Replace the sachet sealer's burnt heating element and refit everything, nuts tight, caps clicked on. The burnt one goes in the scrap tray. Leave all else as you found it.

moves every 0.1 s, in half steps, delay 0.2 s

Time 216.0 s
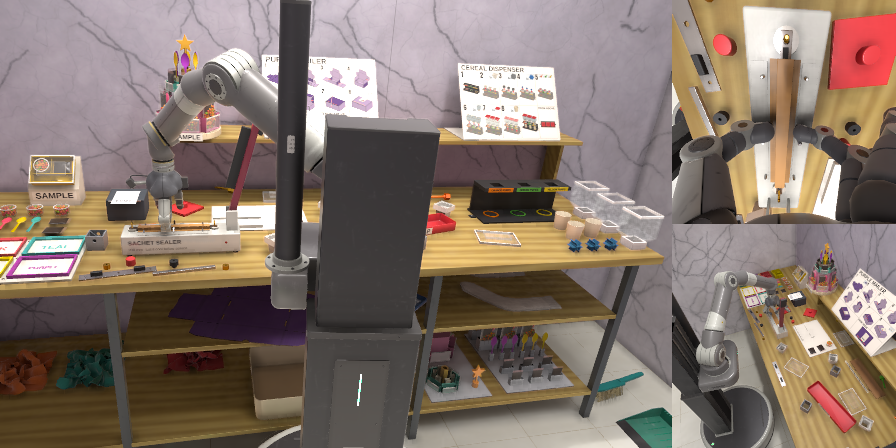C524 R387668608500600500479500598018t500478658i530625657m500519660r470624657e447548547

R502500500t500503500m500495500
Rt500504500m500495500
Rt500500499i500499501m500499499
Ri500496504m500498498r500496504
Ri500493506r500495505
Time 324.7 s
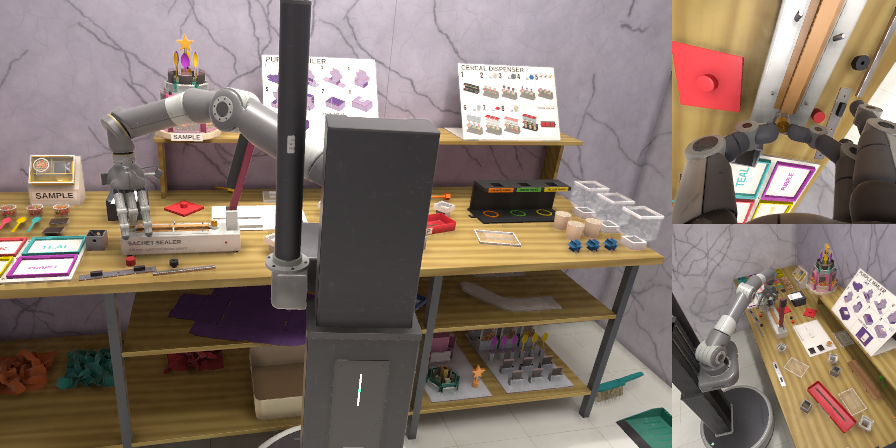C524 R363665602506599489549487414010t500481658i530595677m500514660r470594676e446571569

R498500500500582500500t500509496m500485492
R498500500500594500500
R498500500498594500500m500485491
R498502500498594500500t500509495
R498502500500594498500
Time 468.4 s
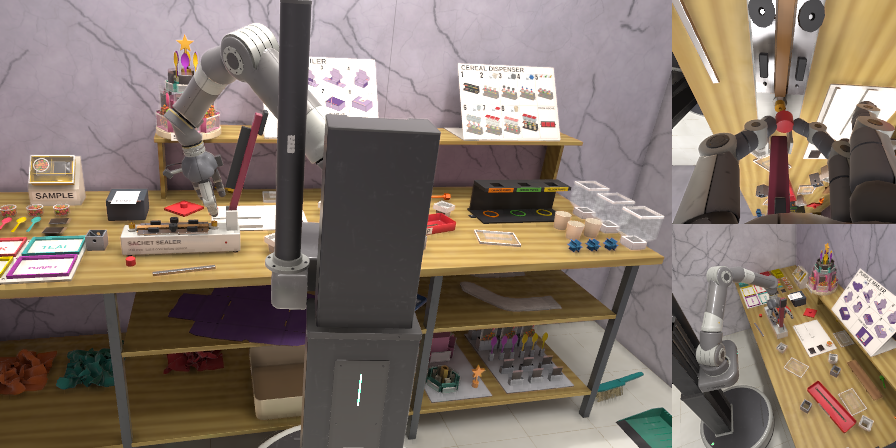C524 R420655615524596511476494597019t500479675i530602674m500521677r470594677e458535544

R500502500
hold
hold
R498500500
hold
hold
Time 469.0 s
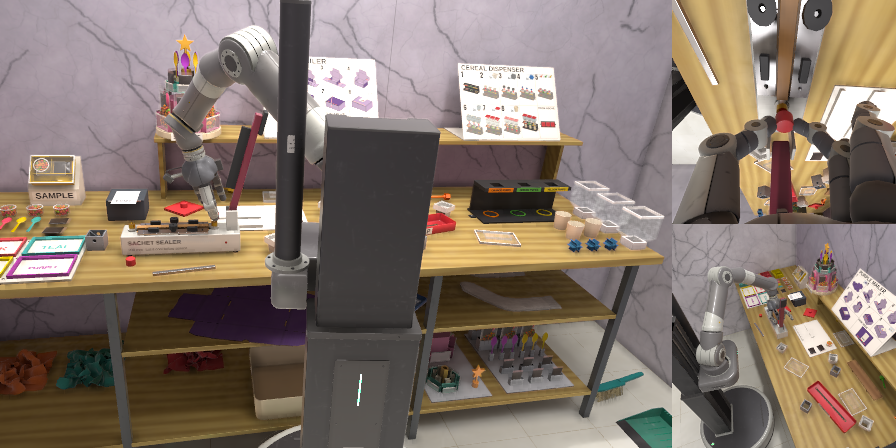C524 R420657615524596511476495597019t500479675i530602674m500521677r470594677e457536544

hold
R500500496496500500500
R501502494494500499500
R500504498
R500504500
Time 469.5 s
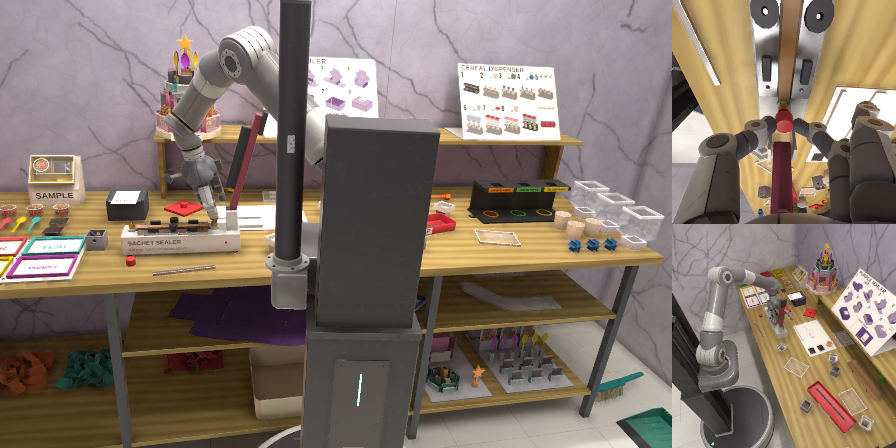C524 R420657614525597509476497597019t500479675i530602674m500521677r470594677e457536545

R500508500
R500512500
R500514500
R502512502
R504510500
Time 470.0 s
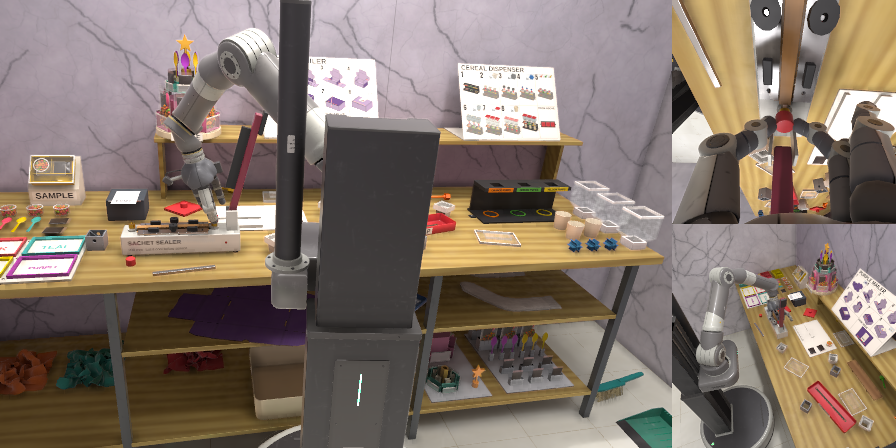C524 R420659614525597508476498597019t500479675i530602674m500521677r470594677e456537546

R502510500
R500508500
R502512500
R502514500
R502516500
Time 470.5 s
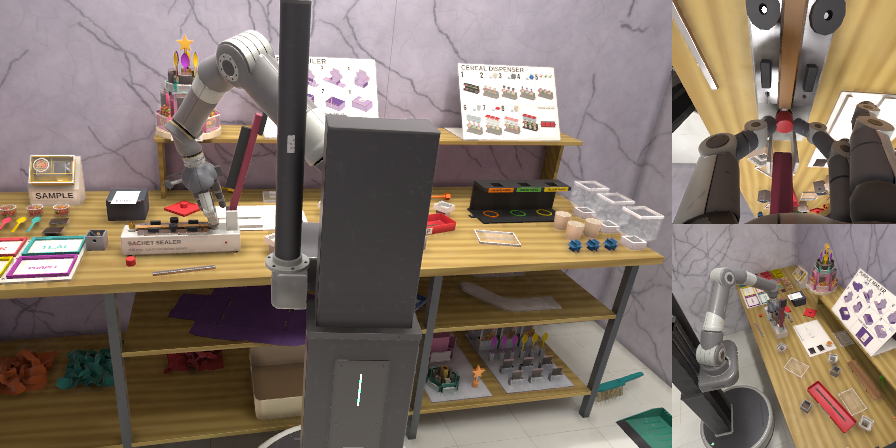C524 R420662614525597508476497597019t500479675i530602674m500521677r470594677e455538546

R502518500
R502522500
hold
hold
R502514500
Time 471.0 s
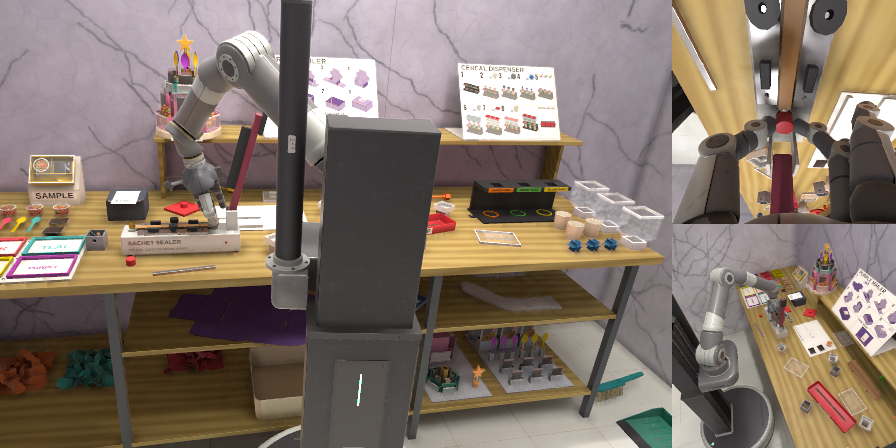C524 R420662614524597509476497597019t500479675i530602674m500521676r470594677e455539547

R502508500
R502502500
R502496500
R502496500
hold
R502496500
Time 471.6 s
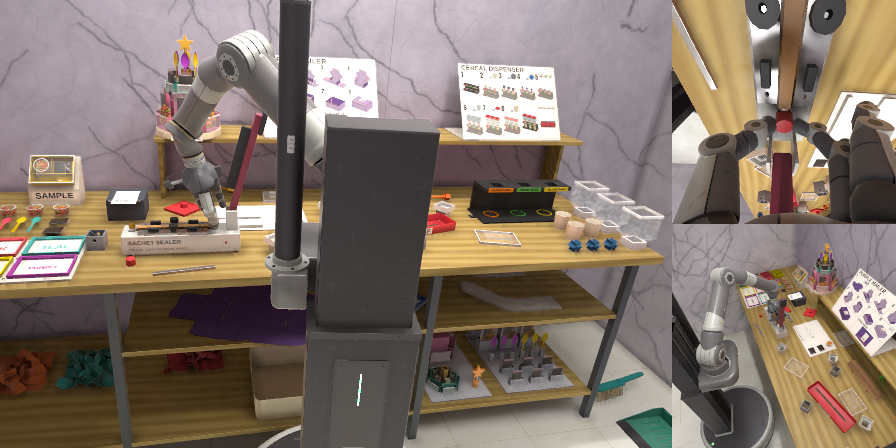C524 R420662614525597509476497597019t500478675i530602674m500521677r470594677e455538546

hold
Rt500523490i500505497m500465483
Rt500508497i500502499m500487496
Rt500499500i500501500m500501500
Rt500498500i500499500m500502500
Rt500497500m500502500
Rt500497500i500497502m500502500
Rt500497500i500501500m500502500r500506497
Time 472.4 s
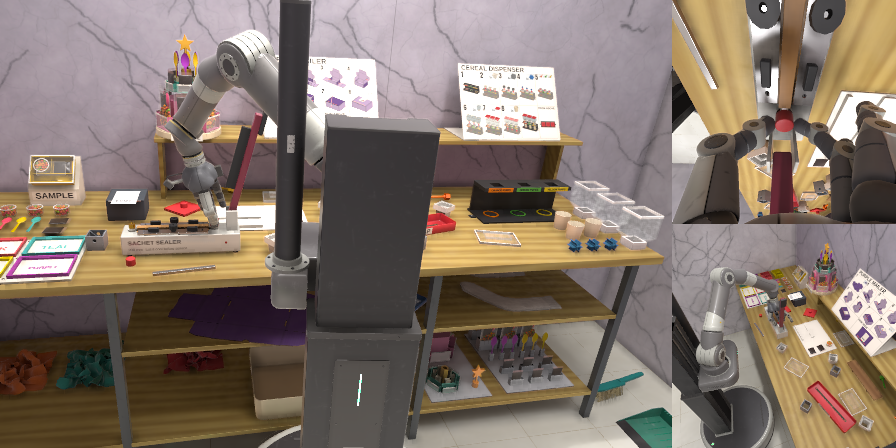C524 R420661614525597509476497597024t500476675i530602674m500524678r470594677e455538546

R500500498t500497500i500506496r500510495
Ri500511493m500502500r500518490
Rt500498500i500516489r500519488
R500498500i500513490m500502500r500516489
R500488500i500507495r500512491
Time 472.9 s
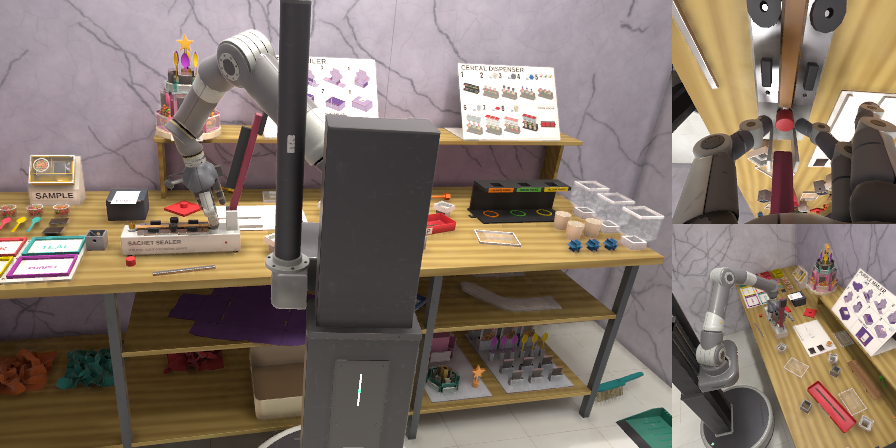C524 R420661614525597508476498597031t500472675i530607671m500526678r470608669e455538546

R498476500t500499500i500505496r500507494
R496462498498498500500r500504496
R487454491496490502500i500505496
R455464471491468505500i500505496
R425480450485446508500i500505496e503494492
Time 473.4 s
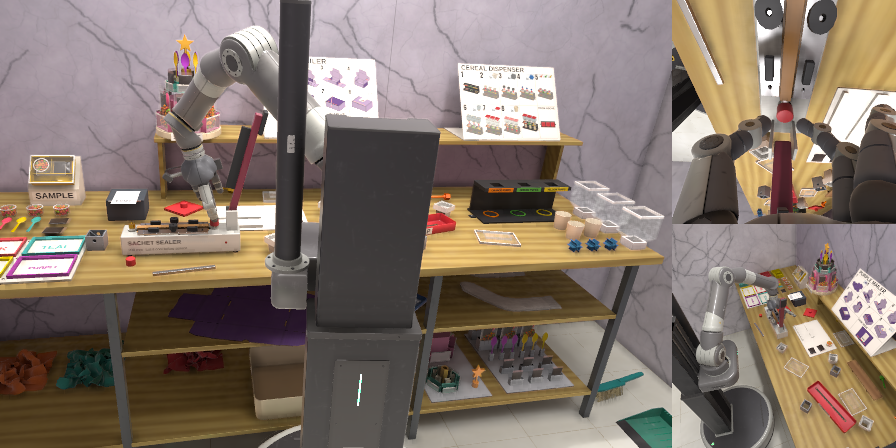C524 R419655614524597508475498597034t500471676i530616665m500528678r470623658e457536546

R408490440483434510500i500505496r500501500
R402492437485428512500i500505495
R404492437487428513500
R402496437488428515500i500504496
R400506437490428515500
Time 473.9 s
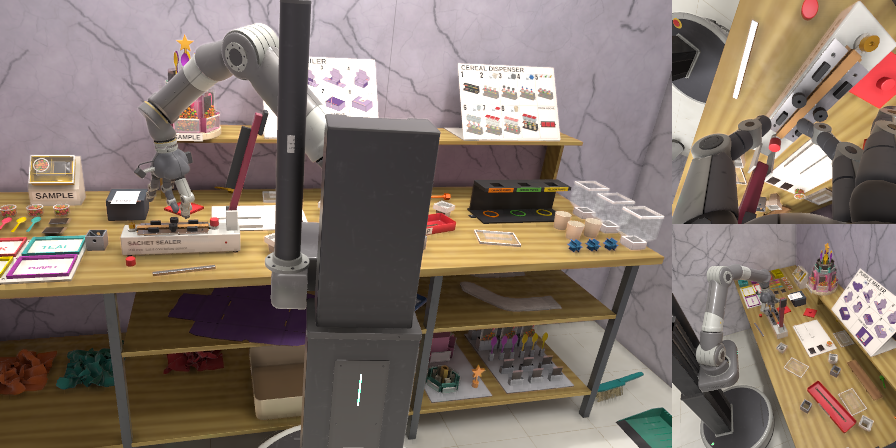C524 R394650597510599505421505562034t500470676i530621661m500528678r470625657e458534544

R406518439492432515500
R419546447494440515500
R438574459497454512500
R466590478499476508500i500505496
R489590493
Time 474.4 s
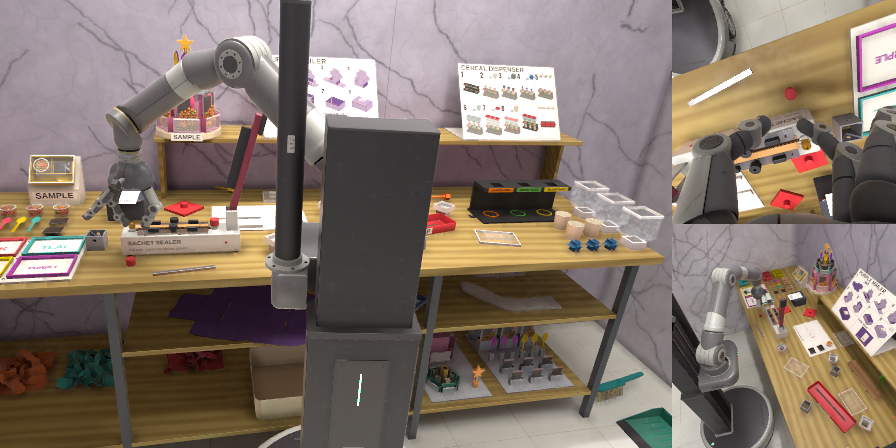C524 R370659581497600500400497505034t500470676i530621660m500528678r470625657e452542548

R500568500500500502500i500503497
R502542502
R502520500
hold
hold
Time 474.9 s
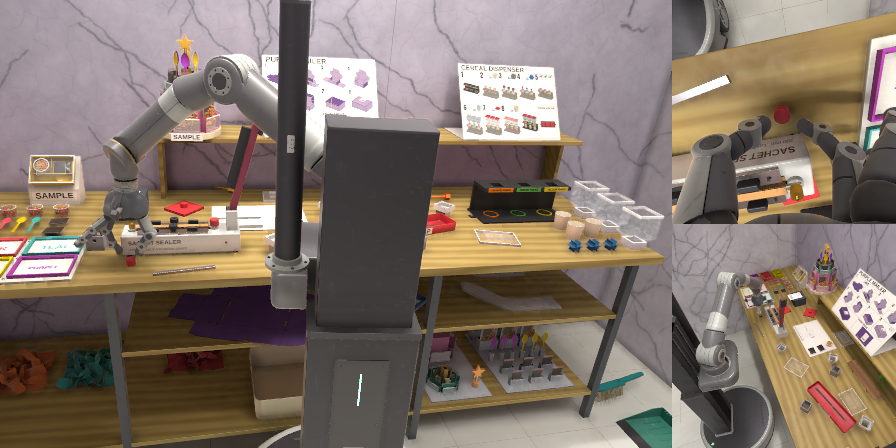C524 R368675580495600500400495502034t500470676i530625657m500528678r470625657e447550550

hold
hold
R502510500
R502520500
R502526500
R502524500
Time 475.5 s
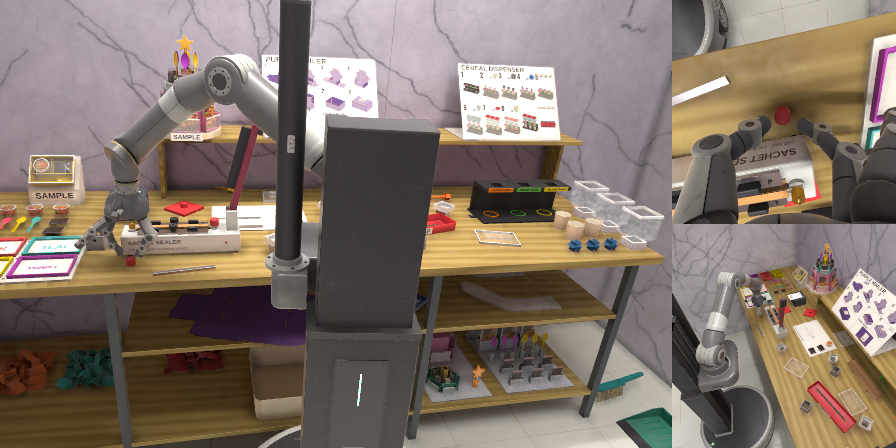C524 R368676580495600500400495502034t500470676i530625657m500528678r470625657e447550550

R502514500
hold
hold
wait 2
Rt500504500m500496500
R498500500
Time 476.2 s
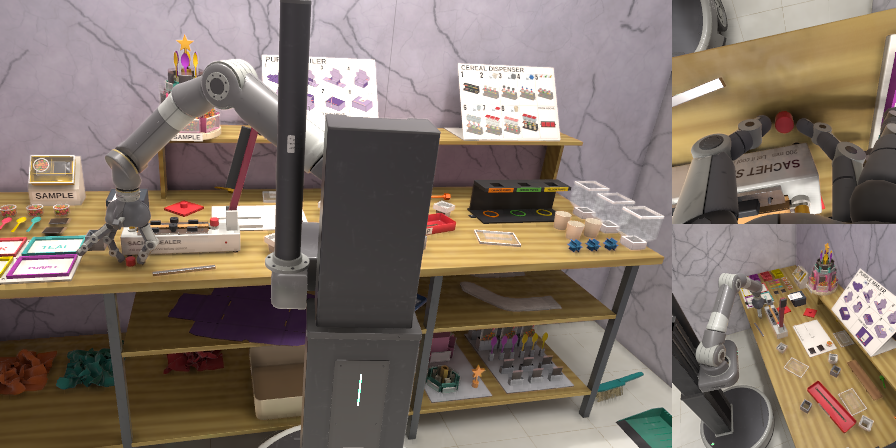C524 R369681581495600500400495502034t500470676i530625657m500528678r470625657e446552551

R498500498t500504500m500496500
Rt500504500m500496500
R500498500t500504500m500496500
Rt500504500m500496500
Rt500510496i500497503m500484494r500498502
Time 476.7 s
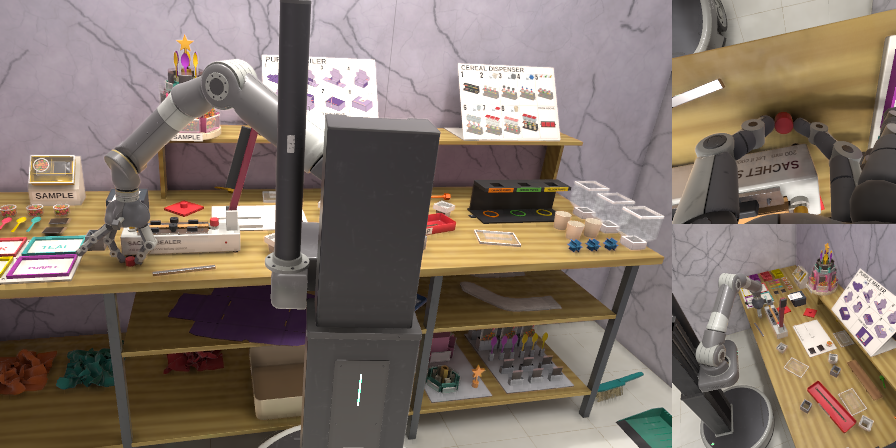C524 R368681580495600500400495502024t500475676i530625657m500523678r470625657e446553551

Rt500521491i500493506m500467484r500495505
Rt500530485i500493506m500456474r500492507
Ri500492506r500492507
Ri500492506m500456475r500492506
Ri500492506r500492506
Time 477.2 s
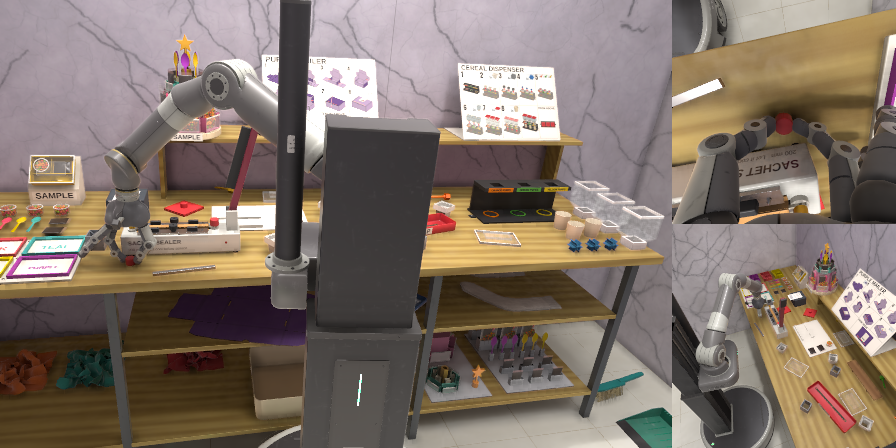C524 R368681580495600500400495502019t500478675i530619662m500521677r470619662e446553551

Ri500492505r500493505
Ri500492505r500493504
Ri500492505r500497502
R500492500i500492505r500496502e501494490
R500480500r500495503
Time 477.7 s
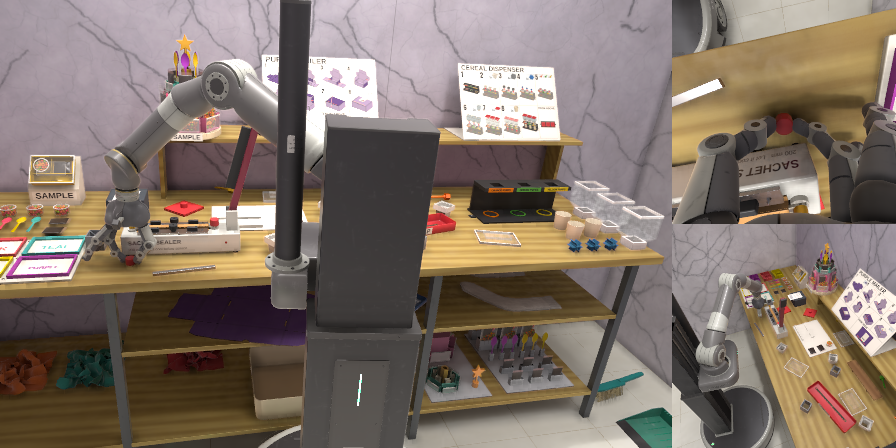C524 R368681580495600500400495502019t500478674i530605671m500521677r470607671e446553551

R500460504500506500500
R498438516500520500500
R493416529500538500500
R489402543500558500500
R486396553500570498500
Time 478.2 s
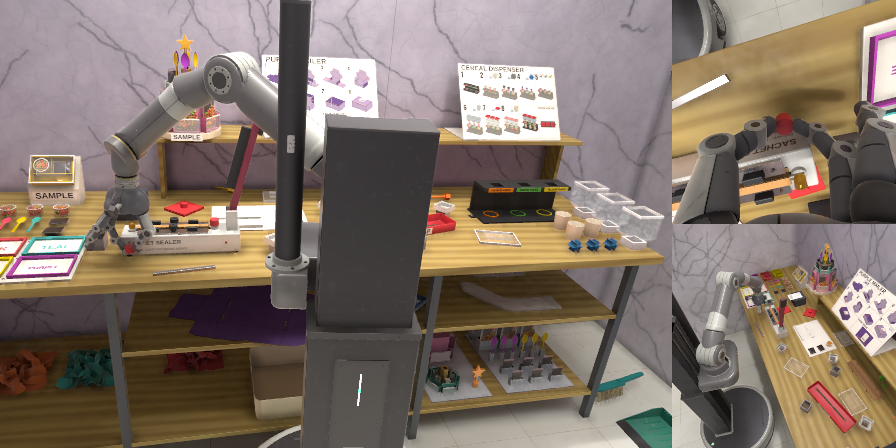C524 R368667584495600501402495518019t500478674i530599675m500521677r470602674e448547548

R486398557498574498500
R484418557500574500500
R486450555502572500500
R489502541500554500500
R494558519500526500500
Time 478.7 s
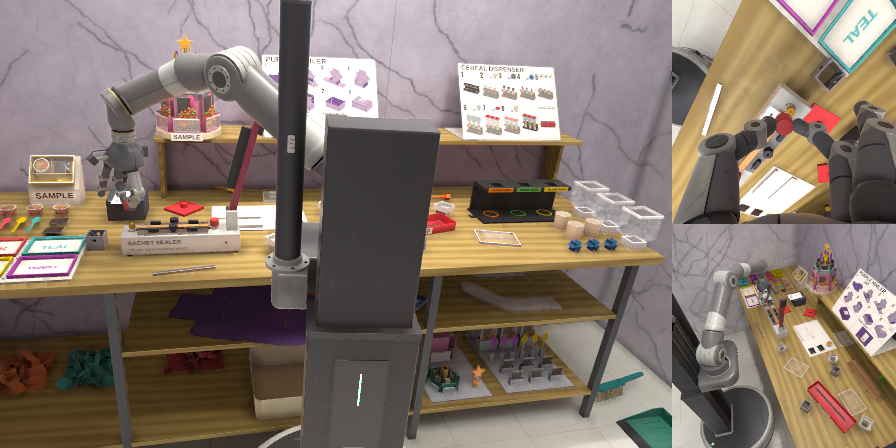C524 R364644598496600504432495573019t500478674i530599675m500521677r470602674e449546547

R499574506
R500554498
R502528500
hold
R502504500
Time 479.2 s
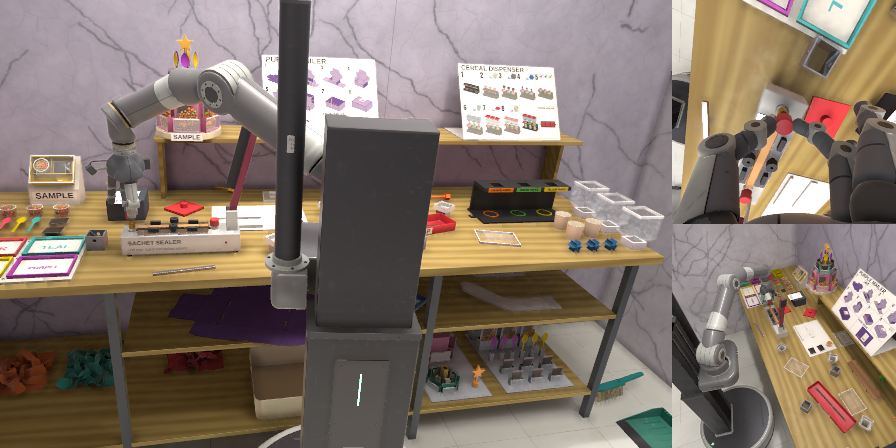C524 R363656602497600504447495584019t500478674i530599675m500521677r470602674e444554549

hold
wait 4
R500498498
R498498498
hold
hold
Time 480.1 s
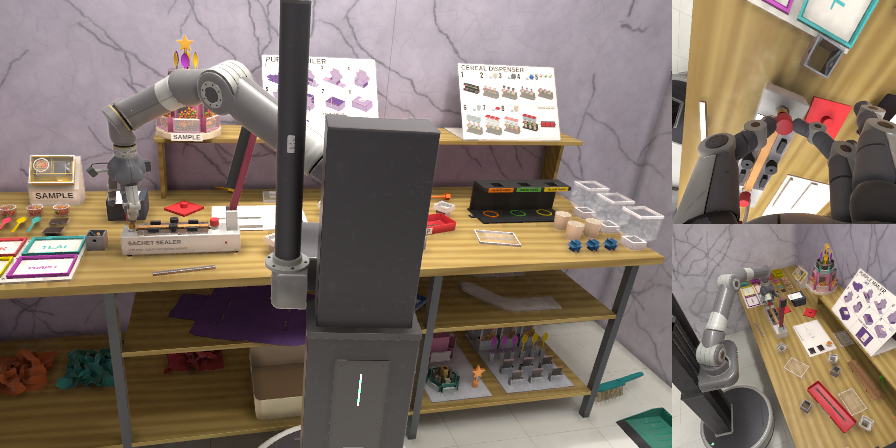C524 R363656602497600504446495584019t500478674i530599675m500521677r470602674e444554549

hold
R500502498500500496500
R500504496501500494500
hold
R500502502
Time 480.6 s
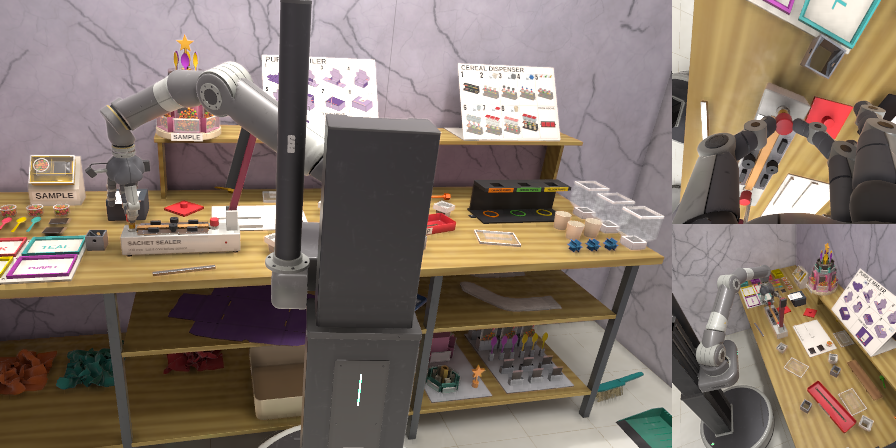C524 R363657601499600505446496584019t500478674i530599675m500521677r470602674e443555549

R502508502
R500514500
R500514500
R502512500
R502508500
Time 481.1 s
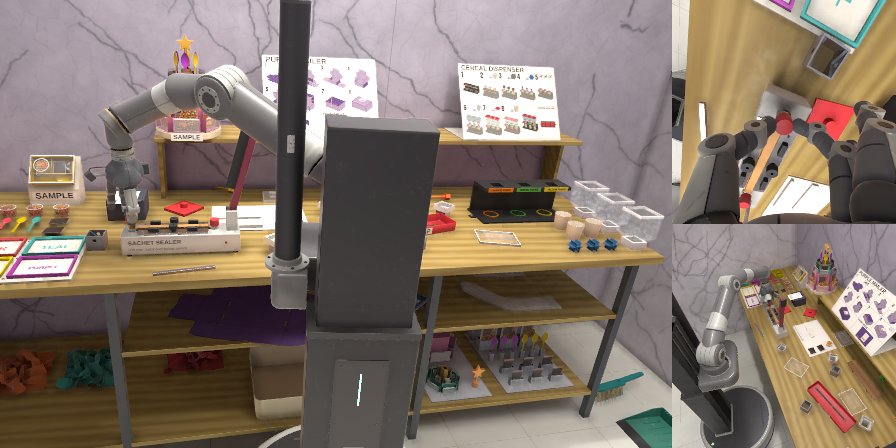C524 R363659601500600505446496584019t500478674i530599675m500521677r470602674e442557549

R500508500
R500508500
R500512500
R500512498
R500516498
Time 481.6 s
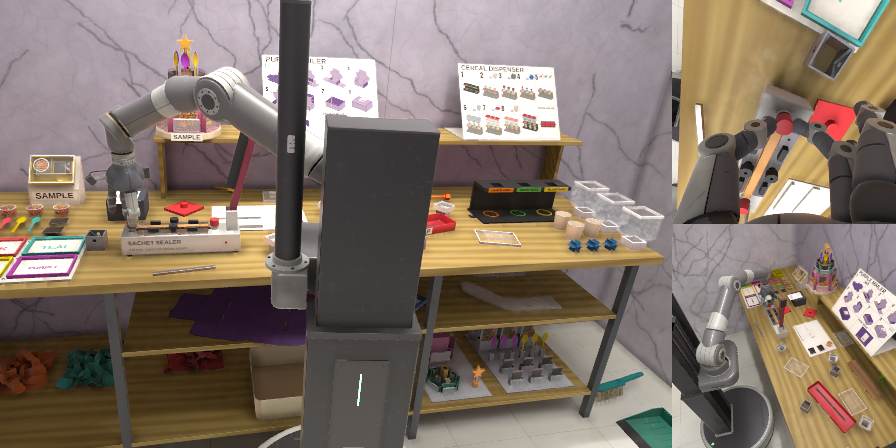C524 R363662602500600505446496584019t500478674i530599675m500521677r470602674e442558550

R500518498
R500520500
R500522500
R500520500498500498500
hold
hold
